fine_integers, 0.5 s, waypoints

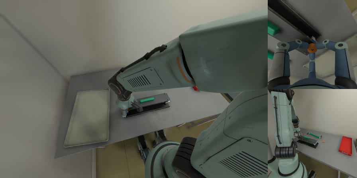R 258 187 86, 0 0 -100, -18 98 0, 21, tips 0 -19 132, 16 9 132, -16 9 132. Base. Head -14 56. Camera 51 193 591, 54 -14 -83, -24 -97 0
25823,18685,8597,2816,-31287,-27,2069,0,-1859,13182,1558,910,13209,-1619,874,13183,0,0,0,-2455,9780

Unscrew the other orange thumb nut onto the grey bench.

25824,18691,8789,18442,-25433,-32,587,0,-858,12572,157,11,12111,-113,84,12074,-16,6,0,-2452,9773
